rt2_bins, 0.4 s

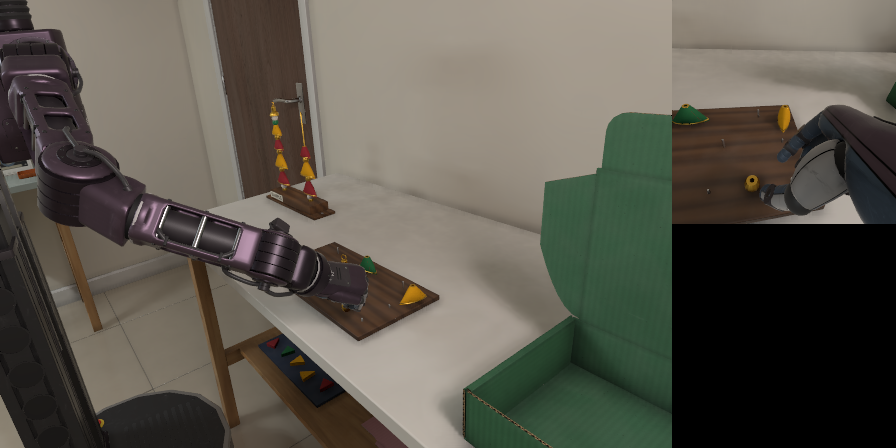R 419 -514 57, 24 52 -82, 91 -41 0, 14, tips 12 21 105, 13 59 106, 6 36 62, -8 34 55, -18 33 50. Base. Camera 110 -1112 458, 42 83 -38, 87 -48 -9

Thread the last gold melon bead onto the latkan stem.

0 129 132 125 128 128 128 210 128 128 128 128 128 128 128 128 128 128 128 128 128 128 128 128 128 128
